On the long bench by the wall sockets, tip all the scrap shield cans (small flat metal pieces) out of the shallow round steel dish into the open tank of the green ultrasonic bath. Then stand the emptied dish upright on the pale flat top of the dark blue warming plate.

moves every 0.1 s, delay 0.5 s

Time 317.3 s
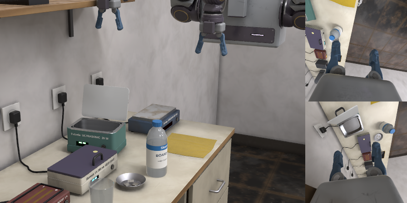C517 R463552636500600500591500458072e519486640 L548567598500600500591500458072e604486601

hold
B503502505
B510509517
B520518533
B528527548
B535533559
B538537566
B540539569
B538537566
B534533559
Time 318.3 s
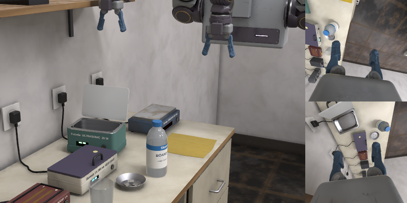C517 R469552615500600500594500466072e525486624 L558567585500600500594500466072e613486594

B528527549
B520520536
B511510519
hold
hold
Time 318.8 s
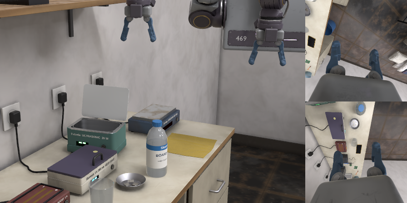C517 R496552561500600500600500490072e548486584 L589567554500600500599500490072e641486576

hold
hold
hold
R497520493500504503491
R493540487500509506482
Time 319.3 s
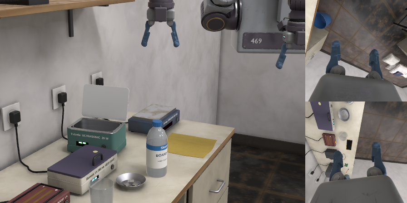C517 R506552548500600500600500497072e556486574 L599567547500600500600500497072e650486572

R491556483501512508500
R489561484501514509474
R489564486502515510500
R488565488502516511480
R488565492502517511500
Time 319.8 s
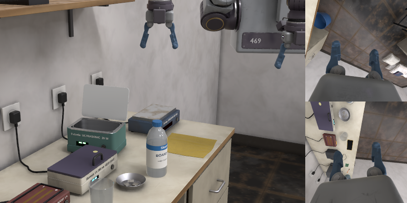C517 R505557546498600500600502493071e557488571 L599567547500600500600500497072e649486572

R488565495502517511489e500544476
R489565499503517511500
R489566502504518511488
R489566506505519511500
R490566509505519512500
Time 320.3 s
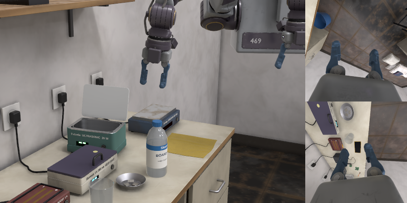C517 R501583540485599505595516473036e557503560 L599567547500600500600500497072e649486572

R491565511506519511500
R493565513506519511500
R494564515507519510500
R495564517507519510500
R497564518508518509500
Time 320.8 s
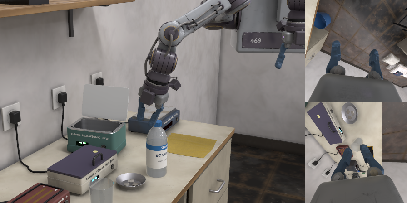C517 R496610541473595517581532451020e554522552 L599567547500600500600500497072e649486572

R498563517508518509500
R500554515507515507500
R501543512505512505500
R500528508503508503500
R500517504501505502500
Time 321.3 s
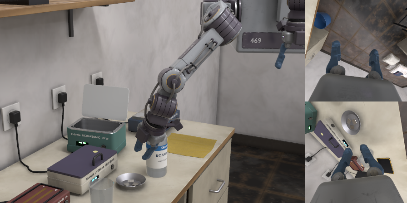C517 R493639548468587538559550436020e547543551 L599567547500600500600500497072e649486572

hold
hold
R500501500
hold
hold
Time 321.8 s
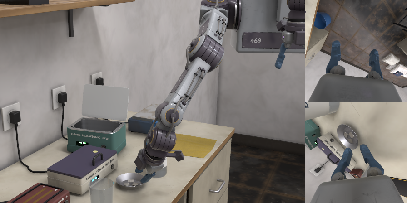C517 R494654552468582548546557432020e538560557 L599567547500600500600500497072e649486572

hold
R498509506
R495518511501500500496
R494522514
R493520512500500500494
R494515509
R495512507
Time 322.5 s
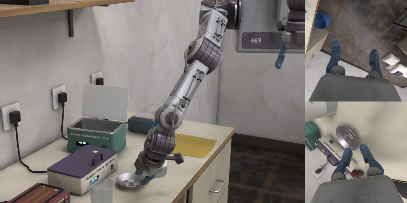C517 R493655552468582547546557432020e538561557 L599567547500600500600500497072e649486572

R497509505
R498507504
R498504502
hold
hold
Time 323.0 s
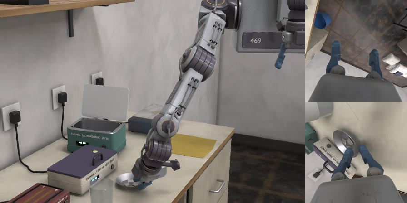C517 R491663557468582548545557432014e534568562 L599567547500600500600500497072e649486572

R500501500500500500486
hold
hold
hold
hold
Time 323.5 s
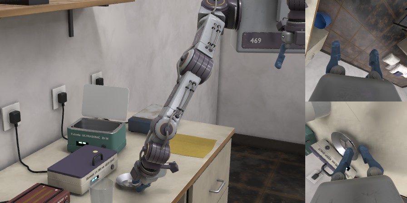C517 R490664558468582548546557432014e533570564 L599567547500600500600500497072e649486572

hold
hold
hold
R500485498
R499469497
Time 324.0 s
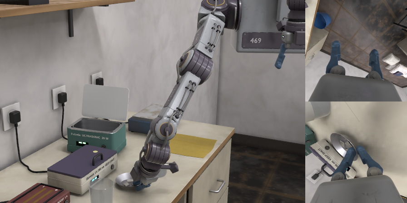C517 R490664558468582548545557432002e533570564 L599567547500600500600500497072e649486572

R496452492
R493442489501501501500e515454476
R487440495501506501500e507455483
R481442505501512501500
R474448517501518500500
R469455526500521500500
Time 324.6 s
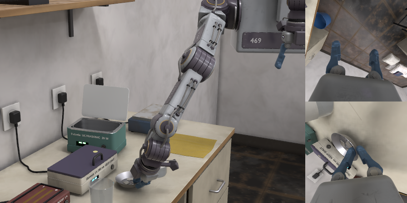C517 R490657556468582547546557432002e536562558 L599567547500600500600500497072e649486572

R464462532500523500500
R460469536499523500500
R457475539498523501500
R454480541498523502500
R454485543497523502500
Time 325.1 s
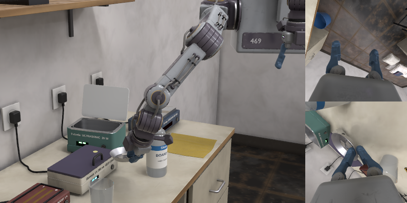C517 R483636558474582551536557426002e533545554 L599567547500600500600500497072e650486572

R453489545496522503500
R454493548495522504500
R456497549495522506500
R458500551495521507500
R461503552494521508500
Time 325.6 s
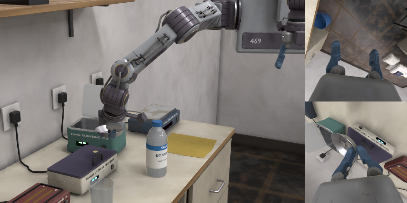C517 R464624574493583555506555417002e514538563 L599567547500600500600500497072e650486572

R464506554494520509500
R467508554493520510500
R472511554494519511500
R476512553494518512500
R481511547495516512500
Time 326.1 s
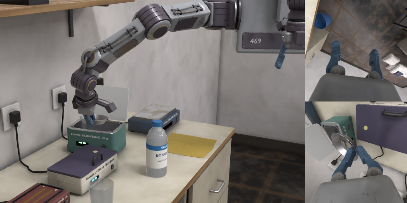C517 R448622592503587550479549416002e497539580 L599567547500600500600500497072e650486572

R486510538496513511500
R491507526498508508500
R495505515499505505500
hold
hold
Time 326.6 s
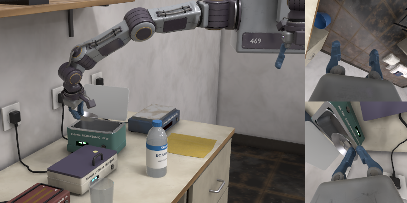C517 R436626615503591541450537422002e489544598 L599567547500600500600500497072e650486572

hold
R500500500
hold
hold
R503498500498499506500
